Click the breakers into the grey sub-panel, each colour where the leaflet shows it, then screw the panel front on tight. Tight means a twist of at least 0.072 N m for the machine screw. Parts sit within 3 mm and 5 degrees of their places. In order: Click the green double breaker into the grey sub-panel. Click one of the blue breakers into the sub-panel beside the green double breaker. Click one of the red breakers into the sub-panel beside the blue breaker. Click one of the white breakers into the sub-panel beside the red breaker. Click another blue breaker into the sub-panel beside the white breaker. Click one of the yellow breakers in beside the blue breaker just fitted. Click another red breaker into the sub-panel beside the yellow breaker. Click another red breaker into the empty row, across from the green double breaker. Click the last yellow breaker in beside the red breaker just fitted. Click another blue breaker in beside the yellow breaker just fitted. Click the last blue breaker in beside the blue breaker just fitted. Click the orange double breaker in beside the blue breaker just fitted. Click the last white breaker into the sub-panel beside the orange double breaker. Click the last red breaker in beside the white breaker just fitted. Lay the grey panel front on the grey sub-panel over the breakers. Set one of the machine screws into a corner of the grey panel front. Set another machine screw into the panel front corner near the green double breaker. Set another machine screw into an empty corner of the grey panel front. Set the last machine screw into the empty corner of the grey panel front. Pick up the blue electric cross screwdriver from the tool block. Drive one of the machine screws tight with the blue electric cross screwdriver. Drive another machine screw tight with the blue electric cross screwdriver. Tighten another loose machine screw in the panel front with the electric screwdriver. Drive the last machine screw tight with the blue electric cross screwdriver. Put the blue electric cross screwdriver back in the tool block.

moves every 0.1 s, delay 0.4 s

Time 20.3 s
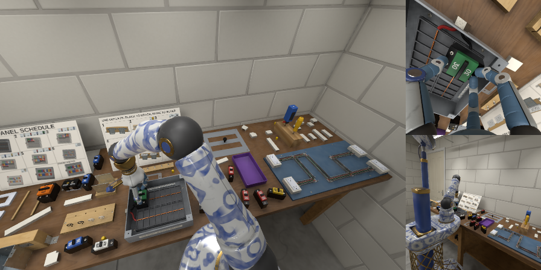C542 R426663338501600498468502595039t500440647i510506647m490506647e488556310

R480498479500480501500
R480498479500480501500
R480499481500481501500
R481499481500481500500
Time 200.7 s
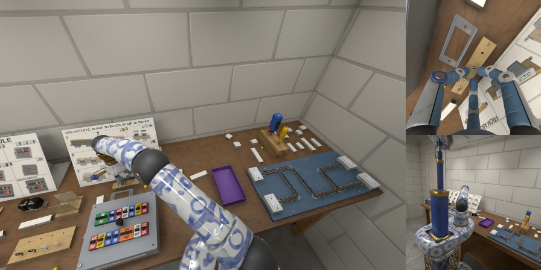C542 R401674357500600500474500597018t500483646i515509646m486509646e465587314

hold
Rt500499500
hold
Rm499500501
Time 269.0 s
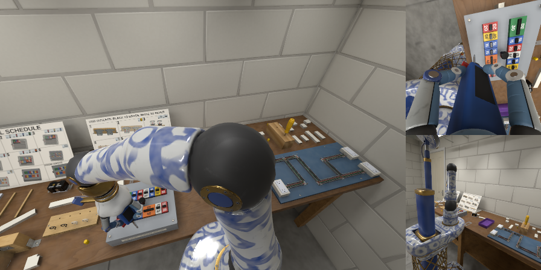C542 R432633298501600499544501590037t500477645i524515645m473511646e504537278

R486499496
R496499499
hold
hold
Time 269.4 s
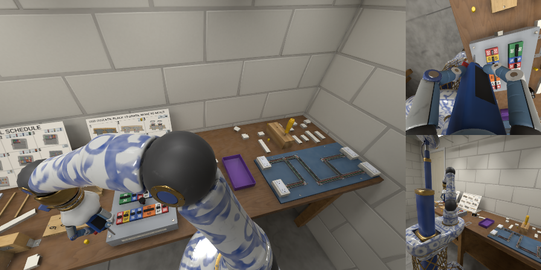C542 R415633293501600498550501587037t500477644i524515645m473511646e491543281

hold
R497501501
R494503502
Re494503498
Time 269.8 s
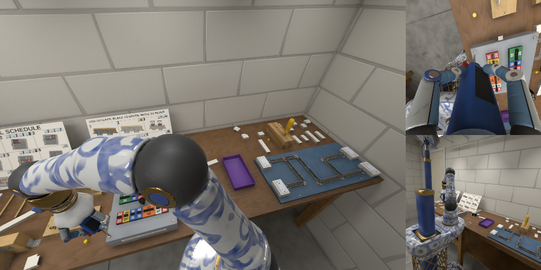C542 R414633293500600498550501587037t500477644i524515645m473511646e490543281

R499500500
hold
Ri465482477m538483475
hold
hold
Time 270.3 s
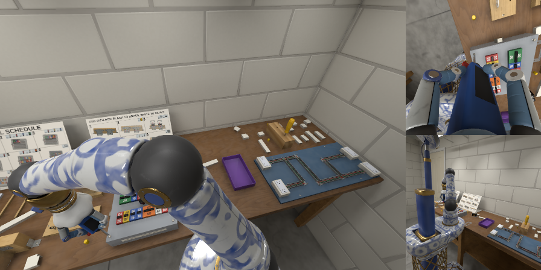C542 R412634293500600498550501587037t500477644i524515645m473511646e488544281

R500501499
R500503499
R500504500
R501504500
R501505500
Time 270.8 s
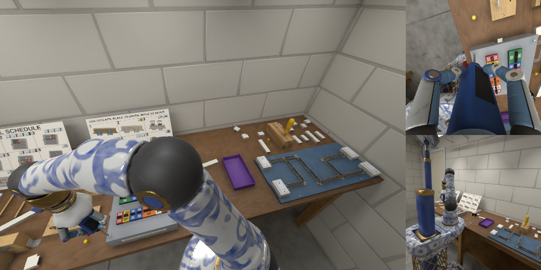C542 R412634293500600498550502587037t500477644i524515645m473511646e488544281

hold
hold
hold
R501505500
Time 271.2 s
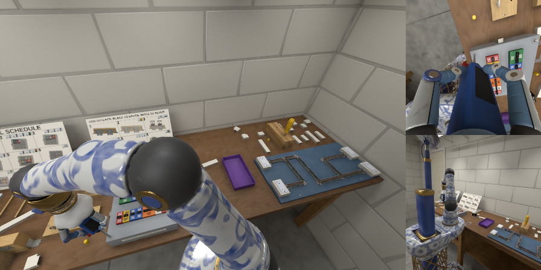C542 R412636293500600498550502587037t500478644i524515645m473511646e487544281

hold
Ri465483477m538484476
R500505500
hold
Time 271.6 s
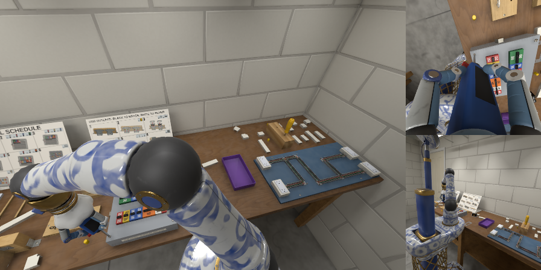C542 R412636293499600499550502587037t500478644i524515645m473511646e487544281

hold
hold
hold
hold
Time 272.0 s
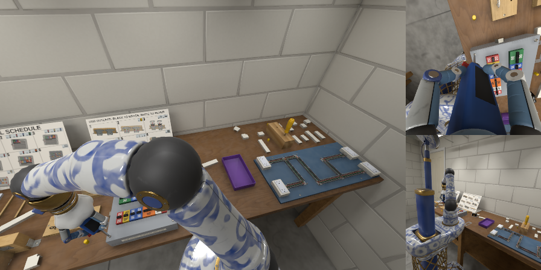C542 R412636293499600499550502587037t500478644i524515645m473511646e487544281

hold
hold
hold
hold
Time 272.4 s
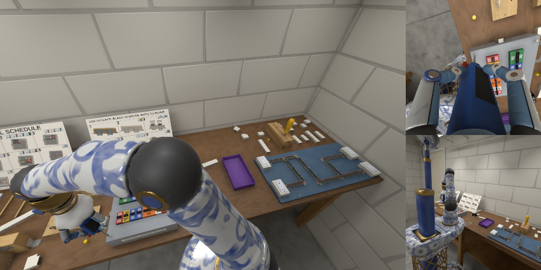C542 R412636293499600499550502587037t500478644i524515645m473511646e487544281

hold
hold
R500504500
R500505500
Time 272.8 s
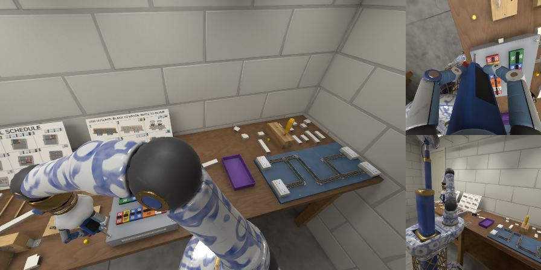C542 R412636293499600499550502587037t500478644i524515645m473511646e487544281

hold
hold
hold
hold
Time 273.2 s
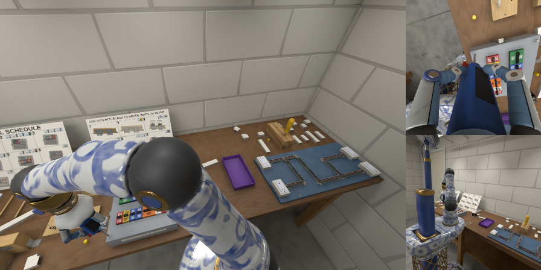C542 R412636293499600499550501587037t500478644i524515645m473511646e487544281

hold
Ri464484477m539485476
hold
hold
